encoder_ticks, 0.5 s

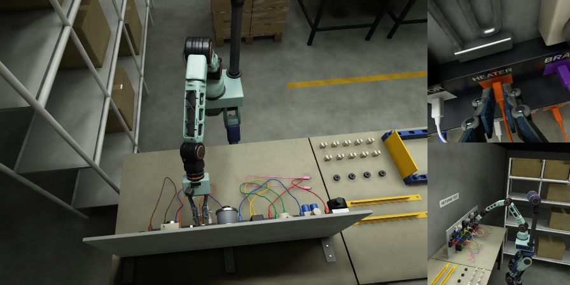R joints 12 33 2 92 23 16 -31, 732 -99 194, 64 1 -77, 1 -100 0, 15. Torso joints 376. Base. Camera 993 -43 1164, -53 2 -85, 9 100 -3
2189,2426,2071,3097,2309,2235,1693,15,376,0,0,2048

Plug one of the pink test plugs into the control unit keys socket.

2199,2398,2080,3129,2312,2230,1686,34,376,0,0,2048
